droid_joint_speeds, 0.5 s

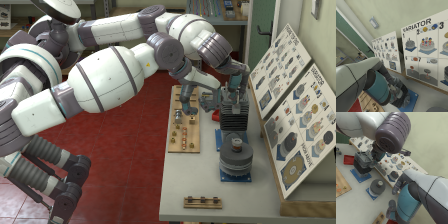R joints -14 105 72 101 99 -71 7, 719 -446 285, 0 0 -100, 94 34 0, 8, tips 24 38 133, 26 79 135, 8 54 93. L joints 142 -12 -94 53 68 -114 113, 849 -214 223, 5 7 -100, -55 -83 -9, 9, tips 21 -38 153, 23 -79 155, 9 -55 93. Torso joints 275. Base. Camera 686 -1513 896, -5 87 -49, 100 5 -1

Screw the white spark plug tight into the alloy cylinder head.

[0.00, 0.00, 0.00, 0.00, 0.00, 0.00, -0.01, 0.93, 0.000, 0.000, 0.000, 0.000, 0.000, 0.000, 0.000, 0.000, 0.000, 0.00, -0.02, -0.01, -0.03, 0.00, -0.01, 0.01, 0.93, 0.000, 0.000, 0.000, 0.000, 0.000, 0.000, 0.000, 0.000, 0.000, 0.000, 0.000, 0.000, 0.000]
